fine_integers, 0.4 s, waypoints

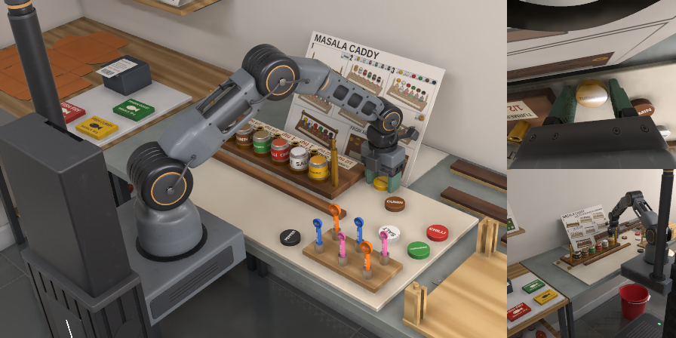R 580 -183 24, 1 0 -100, -1 -100 0, 55. Base. Camera -668 -1101 1096, 56 62 -55, 70 -71 -9
58043,-18301,2416,31414,-101,141,5472,0,0,0

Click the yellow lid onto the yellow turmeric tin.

58032,-18313,2330,31414,-101,140,3755,-4,0,3
